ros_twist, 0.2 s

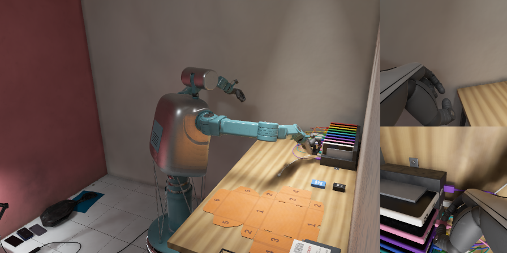R 737 -368 81, 100 4 -5, -5 3 -100, 2, tips 17 34 107, 19 57 108, 6 45 63. L 535 126 249, 47 -40 -79, -64 -76 0, 6, tips 18 -32 107, 18 -62 108, 6 -43 74. Base. Camera -481 -1618 804, 32 89 -34, 93 -35 -5

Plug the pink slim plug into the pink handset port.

right_twist: {linear: {x: 0.002, y: -0.003, z: 0.000}, angular: {x: 0.00, y: -0.02, z: -0.03}}
right_gripper: {position: 0.000}
right_thumb: {thumb_x: 0.000, thumb_y: 0.000, thumb_z: 0.000}
right_index: {index_x: 0.000, index_y: 0.000, index_z: 0.000}
right_middle: {middle_x: 0.000, middle_y: 0.000, middle_z: 0.000}
left_twist: {linear: {x: 0.000, y: 0.000, z: 0.000}, angular: {x: 0.00, y: 0.00, z: 0.00}}
left_gripper: {position: 0.005}
left_thumb: {thumb_x: 0.000, thumb_y: 0.000, thumb_z: 0.000}
left_index: {index_x: 0.000, index_y: 0.000, index_z: 0.000}
left_middle: {middle_x: 0.000, middle_y: 0.000, middle_z: 0.000}
cmd_vel: {linear: {x: 0.000, y: 0.000}, angular: {z: 0.00}}
